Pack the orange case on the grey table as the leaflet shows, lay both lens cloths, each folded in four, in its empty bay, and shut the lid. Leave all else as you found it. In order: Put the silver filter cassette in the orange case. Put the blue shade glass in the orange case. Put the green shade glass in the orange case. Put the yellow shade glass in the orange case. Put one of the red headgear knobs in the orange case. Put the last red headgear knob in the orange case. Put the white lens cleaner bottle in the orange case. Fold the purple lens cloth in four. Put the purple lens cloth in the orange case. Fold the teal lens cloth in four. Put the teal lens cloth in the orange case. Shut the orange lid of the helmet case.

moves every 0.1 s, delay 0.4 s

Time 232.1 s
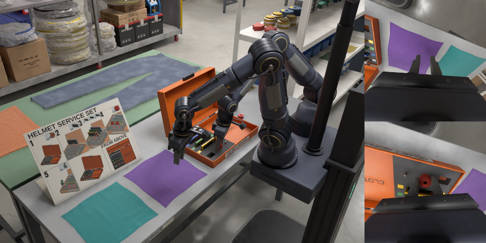C533 R541736554491599504463500407030e593619575 L496705491491599504455500411025e563598486

R501499501500500499512
hold
hold
R502500500
hold
hold
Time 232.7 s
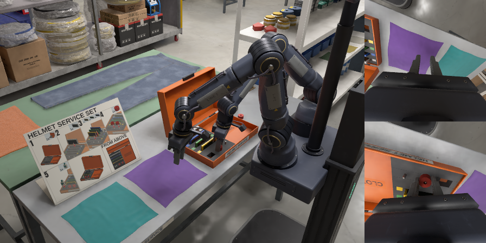C533 R541738554491600504463500407030e592620574 L496705491491599504455500411025e563598486

R501492500
R501481500
R504471507500501501503
R511467519
R518472533500503500506
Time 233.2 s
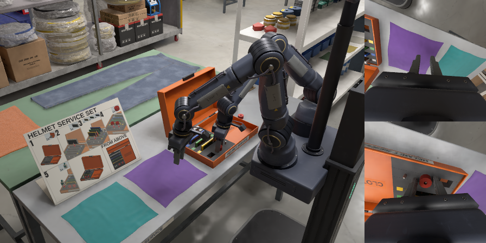C533 R541738554491600504463501407042e592620575 L496705491491600504455500411025e563598486

R523484544500504500500
R526494548500504499503e520487530
R527497549500504499500e520490530
R527497550500504500503e522491529
R526497550501504500500e523492526
